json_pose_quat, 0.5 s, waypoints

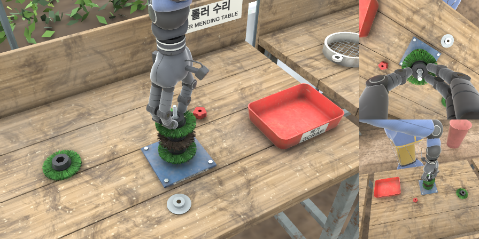R 767 -91 158, 1 0 -100, -20 98 0, 32, tips 0 -28 176, 15 27 178, -15 25 178. Base. Camera 245 347 746, 56 -49 -67, -68 -73 -4
{"arm": {"position": [0.767, -0.091, 0.158], "rotation": [0.003, -0.102, 0.995, -0.002], "gripper": 0.032, "thumb": [0.000, -0.028, 0.176], "index": [0.015, 0.027, 0.178], "middle": [-0.015, 0.025, 0.178]}, "base": [0.000, 0.000, 0.000]}

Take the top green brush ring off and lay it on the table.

{"arm": {"position": [0.767, -0.090, 0.204], "gripper": 0.017, "thumb": [0.000, -0.014, 0.171], "index": [0.015, 0.016, 0.175], "middle": [-0.015, 0.015, 0.175]}}
